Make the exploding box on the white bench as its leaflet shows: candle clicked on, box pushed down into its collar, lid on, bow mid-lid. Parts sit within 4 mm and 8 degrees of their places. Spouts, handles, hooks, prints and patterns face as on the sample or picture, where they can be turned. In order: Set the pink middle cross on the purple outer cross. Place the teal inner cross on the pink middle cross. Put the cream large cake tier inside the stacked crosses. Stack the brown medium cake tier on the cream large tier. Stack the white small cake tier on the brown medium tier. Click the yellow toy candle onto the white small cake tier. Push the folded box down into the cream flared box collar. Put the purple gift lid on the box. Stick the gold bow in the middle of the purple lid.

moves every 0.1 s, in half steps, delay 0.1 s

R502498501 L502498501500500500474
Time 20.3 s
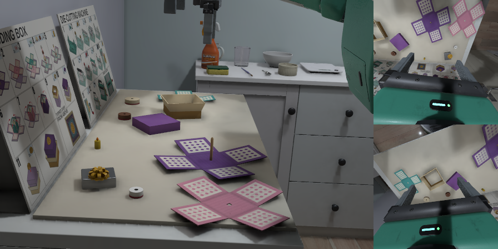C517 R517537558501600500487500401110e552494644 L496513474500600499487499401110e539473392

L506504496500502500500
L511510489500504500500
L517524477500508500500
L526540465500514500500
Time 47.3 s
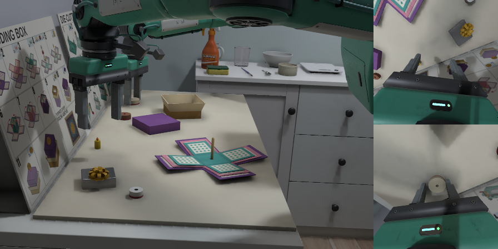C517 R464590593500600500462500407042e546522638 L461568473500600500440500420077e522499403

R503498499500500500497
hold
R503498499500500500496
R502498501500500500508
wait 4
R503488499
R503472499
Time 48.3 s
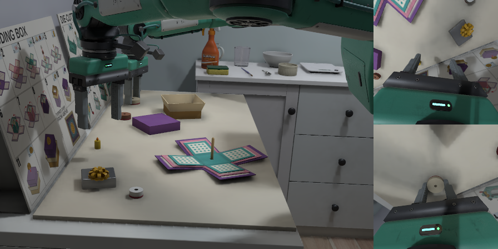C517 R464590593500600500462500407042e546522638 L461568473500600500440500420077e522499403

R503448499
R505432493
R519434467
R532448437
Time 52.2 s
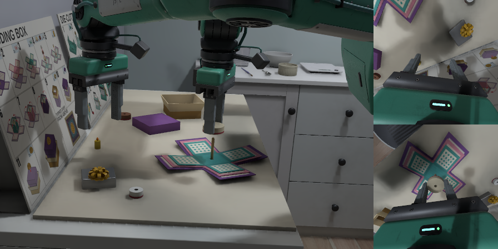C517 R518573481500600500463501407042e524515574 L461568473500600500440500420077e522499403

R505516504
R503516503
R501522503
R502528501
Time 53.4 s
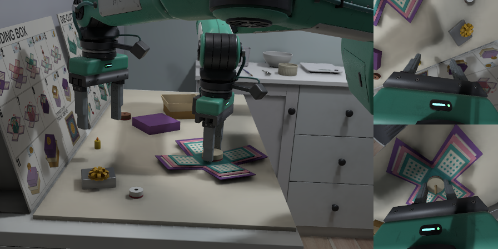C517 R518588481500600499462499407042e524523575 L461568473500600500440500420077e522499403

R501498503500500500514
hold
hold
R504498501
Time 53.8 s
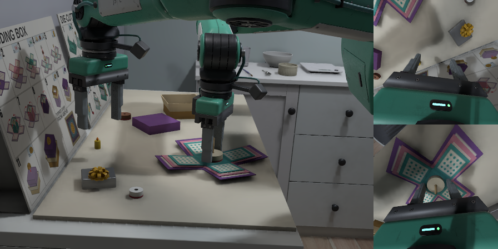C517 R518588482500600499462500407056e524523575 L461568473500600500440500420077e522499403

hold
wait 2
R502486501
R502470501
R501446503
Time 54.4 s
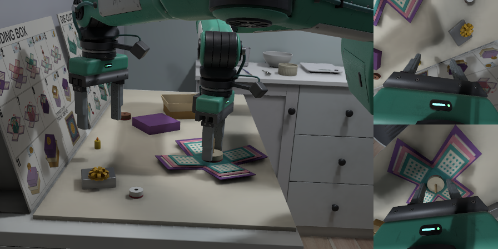C517 R518586481500600499462500407056e524523575 L461568473500600500440500420077e522499403

R499426513500502500500
R491432546500510500500
R482454581500516500500 L503498503500500500473
R477476600500518500500 L501500513
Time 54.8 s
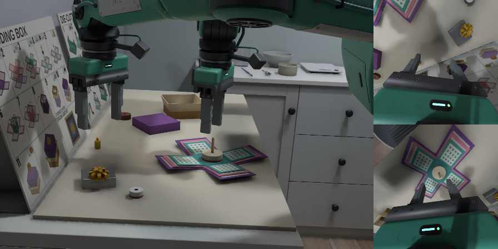C517 R516573488500600500458500409056e524515579 L461568472500600500440500420077e522499403

R473488605500520500500 L502500529
R473494605500522500500 L503502548e479498539
R475496604500520500500 L503506570e473498554
R475498606500520500500 L503506587e468504567
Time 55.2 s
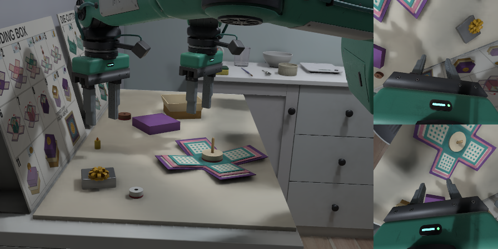C517 R510570511499600499444499417056e527513601 L461569481500600500440500420050e520498407

R475498606500520500500 L505508598e466510577
R473496605500520500500 L503508604e467512586
R475496606501520498500 L503510604e473510586
R475496606501520498500 L504510602e477510590
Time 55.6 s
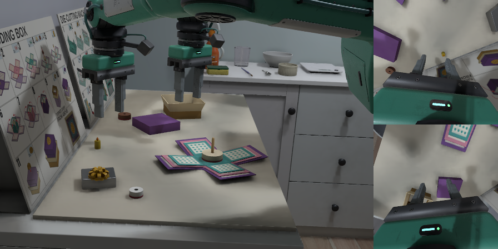C517 R504570535500600499432499426056e534513621 L462572502500600500440500420050e514499423

R473496603502520501500 L504508602
R473496603502520501500 L504508602
R473496603500522500500 L505510600
R472496603500522500500 L505510600e494518600
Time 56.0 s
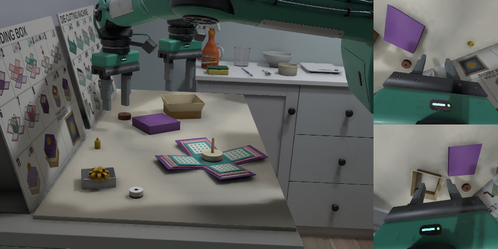C517 R498570558500600500422500438056e545513637 L463574525501600500440500420050e509502443

R472496603502520501500 L503508600e501512603
R473496603502520501500 L503506589
R474496601500520500500 L504506574
R472496601500520500500 L502504552
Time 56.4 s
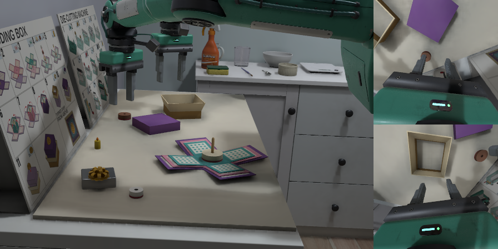C517 R491569582500600499413500451056e555513649 L463576546501600499440500420050e509505464

R472496601502520501500 L502502529
R472494601502520501500 L503498510
R473494599502520501500e524496520 L502498501
R475496593502518501500e518496513
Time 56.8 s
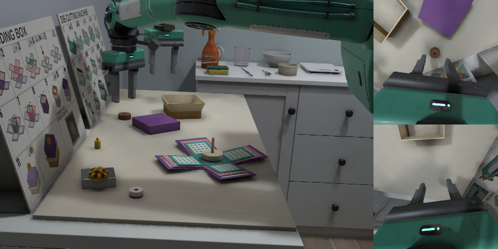C517 R484569608500600500405500467056e565513657 L463577553500600500440500420050e511507473

R480496580500516500500e513500511
R487498557500512500500e507502505
R492496533501508503500
R497496514
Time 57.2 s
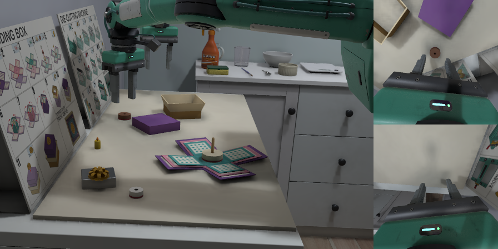C517 R481569621500600499403500476056e567513658 L463577553500600500440500420050e511507473

hold
R501498496
hold
hold
hold
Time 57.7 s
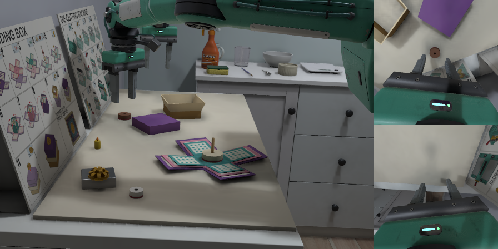C517 R481569622499600500403499477056e568513659 L463577553500600500440500420050e511507473

R501496496 L503498497
R500496494 L504498495
hold
hold
R503498497
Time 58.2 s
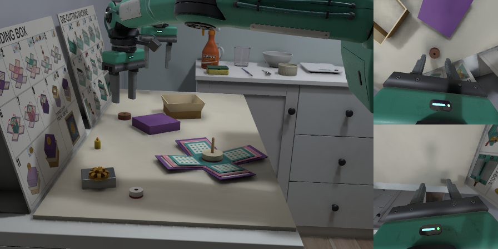C517 R480569622499600500403499477056e567513659 L464577552500600500440500420050e510507472

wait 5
L503506499
L503518499
L504534501
L504544501
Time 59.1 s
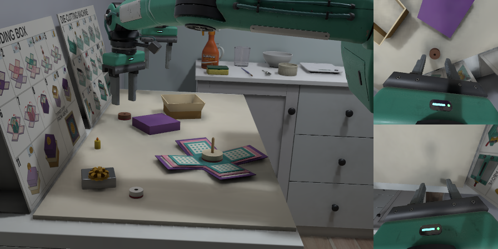C517 R480569622499600500403499477056e567513659 L464579553500600500440500420050e510508473

L504538500
L503524499
L503514499
L503508497
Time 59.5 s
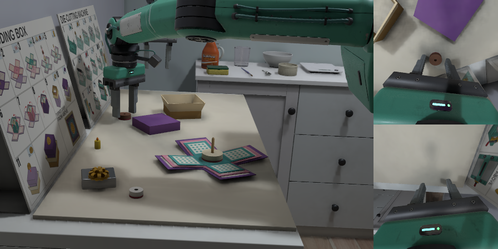C517 R480569622499600500403499477056e567513659 L464588553500600500440500420050e511514474

hold
hold
L503498499501500503480
hold
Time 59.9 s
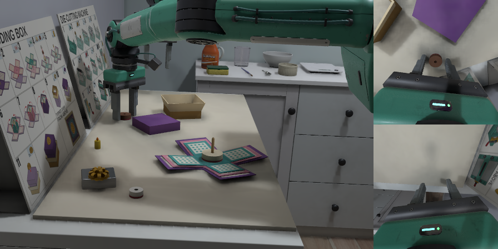C517 R480569622499600500403499477056e567513659 L464589553500600500440500420050e511514474

L501498496500500500500
hold
L503498499
L503496499500500500497
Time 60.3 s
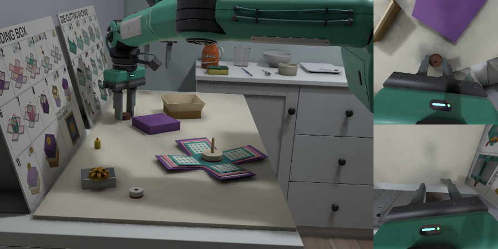C517 R480569622499600500403499477056e567513659 L464589553500600500440500420033e511514474

Le500496511
hold
hold
L503486499
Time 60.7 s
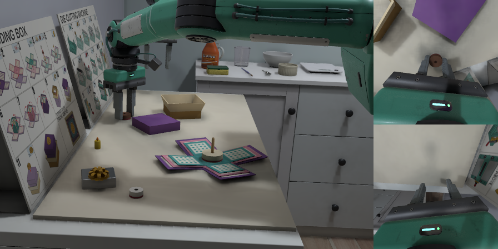C517 R480569622499600500403499477056e567513659 L464589553500600500440500420033e511513474

L503474497
L504452495
L508434490
L525436467
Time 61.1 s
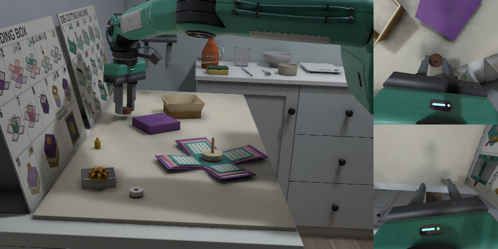C517 R480569622499600500403499477056e567513659 L464581553500600500440500420033e510508471

L546450441e492456424
L557470423
L564488417
L564498415501500498500
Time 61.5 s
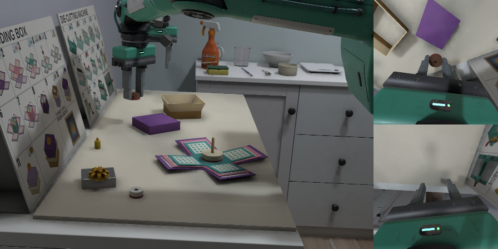C517 R480569622499600500403499477056e567513659 L472572542499600500440499420033e509501457

L564500417e509484409
L566502418
L566500416
L566500416
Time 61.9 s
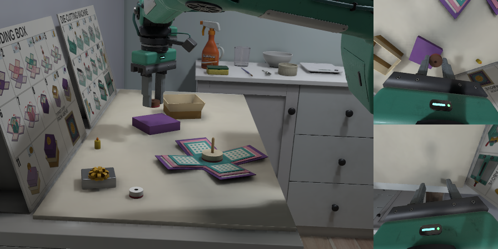C517 R480569622499600500403499477056e567513659 L486572524499600500440500420033e511497436

L564502415
L564502415e530494417
L564500415e534490423
L566500418
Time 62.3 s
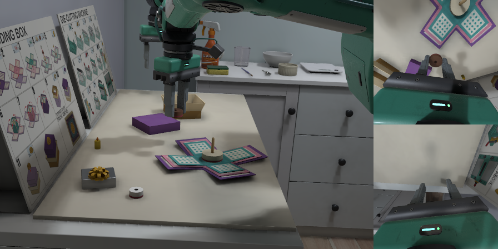C517 R480569622499600500403499477056e567513659 L499573506499600501440500420033e517495416

L565500420
L556500425
L548502437
L533500457
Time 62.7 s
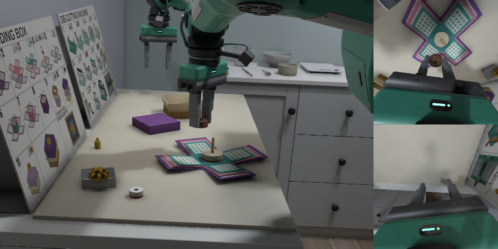C517 R481569622499600500403499477056e567513659 L512573488499600500440500420033e526495398

L523500474
hold
L503498497
L501498498501500498500
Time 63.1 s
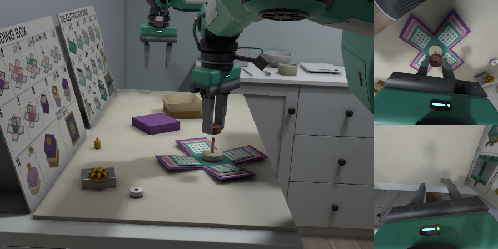C517 R480569622499600500403499477056e567513659 L517573482499600500440500420033e530496392

hold
hold
hold
hold
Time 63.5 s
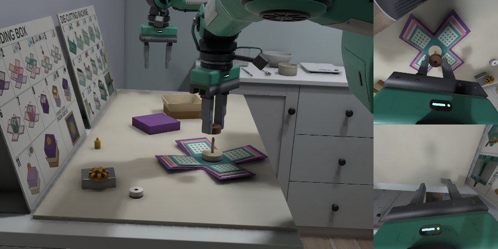C517 R480569622499600500403499477056e567513659 L517573482500600500440500420033e531496391

L502498501
L502500501
L502500501
hold
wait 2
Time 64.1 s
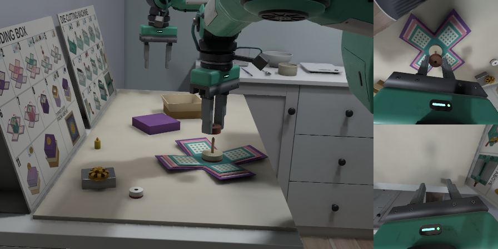C517 R480569622499600500403499477056e567513659 L517573482500600500440500420033e530496392

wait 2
L504506500
L507514498
L505516498e496502505
L503518499
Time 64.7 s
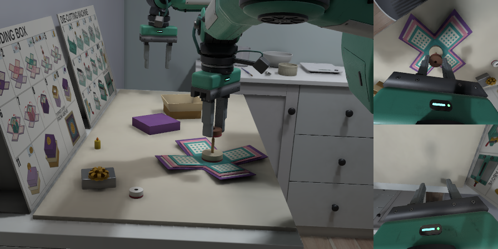C517 R480569622499600500403499477056e567513659 L518575482500600500440500420033e530497392

L502524501
L503530499
L501528498
L503522499
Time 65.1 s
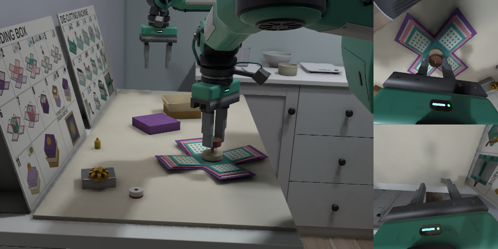C517 R480569622499600500403499477056e567513659 L518582482500600500440500420033e529499393

L503514499
L503508499499500502500
hold
hold
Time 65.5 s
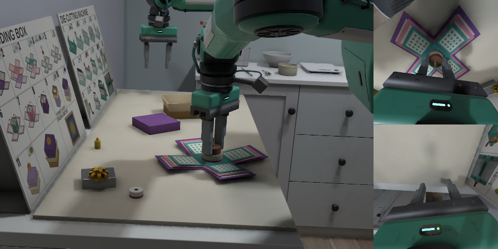C517 R480569622499600500403499477056e567513659 L518584482500600500440500420033e528501393

hold
L500498500500500500512
hold
hold
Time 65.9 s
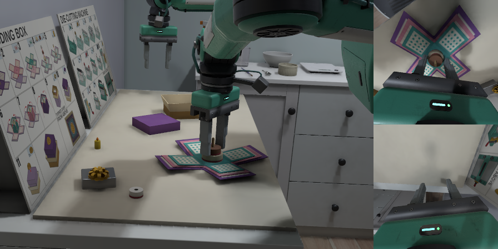C517 R480569622499600500403499477056e567513659 L518584482500600500440500420045e528501394

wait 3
L503488499
L503474499
L498452495
L489438483500500500495
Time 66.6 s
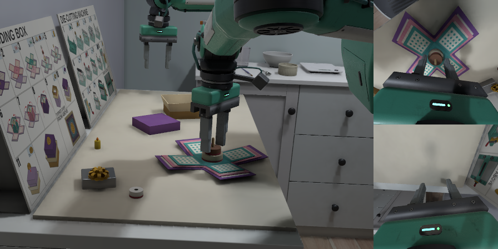C517 R480569622499600500403499477056e567513659 L518582482500600500440500420045e529499393

L471450457e533480465
L451470432e543488454
L439484419
L438494416
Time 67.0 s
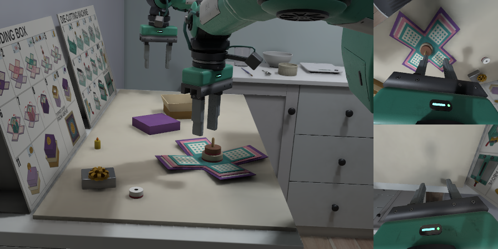C517 R481569622499600500403499477056e567513659 L511571473500600500440500420040e536495385

L438498416
L439500419
L439504419e523508479
L441508420
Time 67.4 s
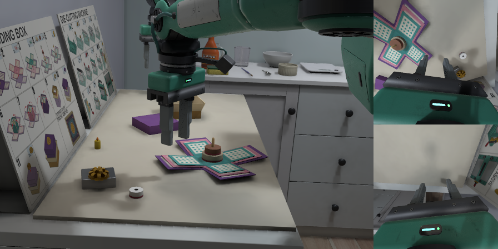C517 R480569621499600500403499477056e567513659 L495571453501600501440501420040e546499375

L448516429
L458524441
L472522461
L486516480
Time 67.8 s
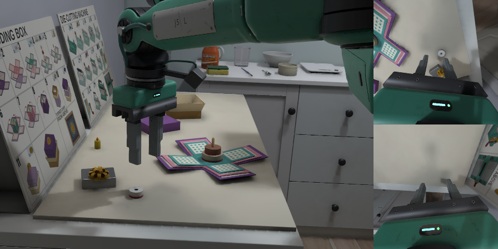C517 R480569621499600500403499477056e567513659 L485575440501600501440501420040e548501373

L497508492
L501502498499500502500
hold
hold
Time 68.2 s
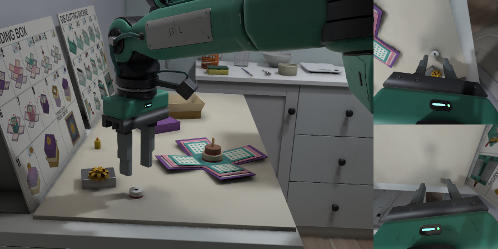C517 R480569621499600500403499477056e567513659 L482577437500600500440500420040e548503372

hold
hold
L503498503
hold
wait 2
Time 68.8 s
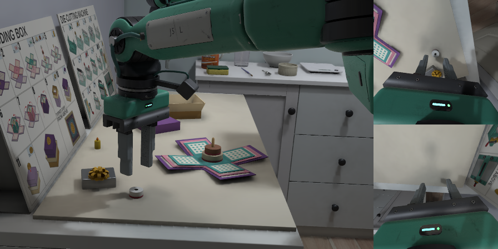C517 R480569621499600500403499477056e567513659 L482577437500600500440500420040e548502373

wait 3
L502506501
L502518501
L502534501e488506508
L502544501e485506511
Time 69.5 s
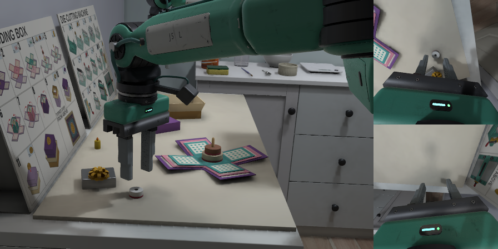C517 R480569621499600500403499477056e567513659 L482580437500600500440500420040e548503373

L502538501e488508508
L502524501e492508505
L503514499e492510505
L503508499
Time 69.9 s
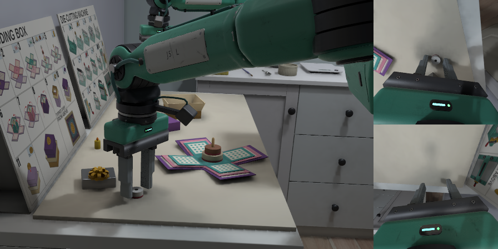C517 R480568621499600500403499477056e567513659 L482588437500600500440500420040e546505374

hold
hold
L500496500500500500481
L502498501
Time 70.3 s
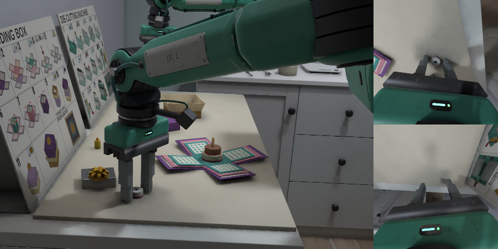C517 R480569621499600500403499477056e567513659 L483589437500600500440500420040e546506374

L502498501
hold
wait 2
L502486501
L502472501
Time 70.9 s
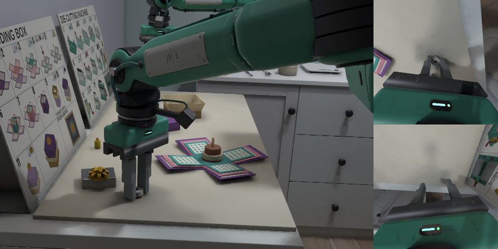C517 R480569621499600500403499477056e567513659 L482589437500600500440500420023e546506374

L502448501
L507430505
L525434531e501474503
L544452558e489478513
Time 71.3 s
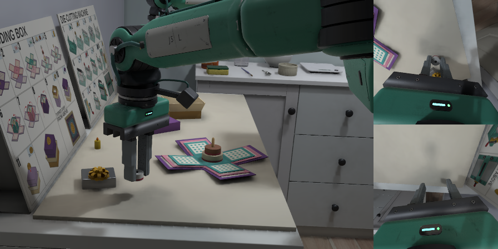C517 R480569621499600500403499477056e567513659 L483577439500600500440500420023e548501373

L558474573e480484520
L565490583e474488522
L567498583e468490528
L567500583e464488533
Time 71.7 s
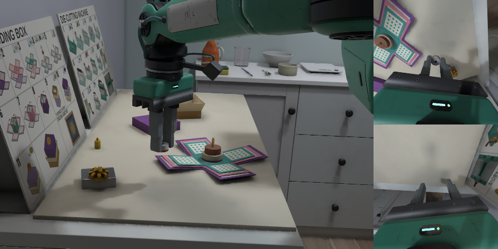C517 R480569622499600500403499477056e567513659 L496572455500600500440499420023e543498377

L567500583
L567500583
L561498575
L553498563
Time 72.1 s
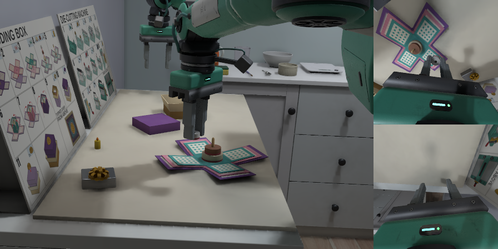C517 R480569622499600500403499477056e567513659 L511572473499600499440499420023e534496387

L537500544
L522500526e482492525
L511498511
hold
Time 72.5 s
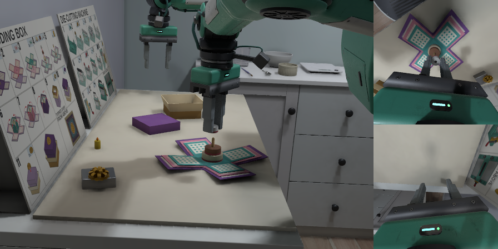C517 R480569622499600500403499477056e567513659 L517573482499600499440499420023e530495392

L503500499501500498500
hold
hold
hold
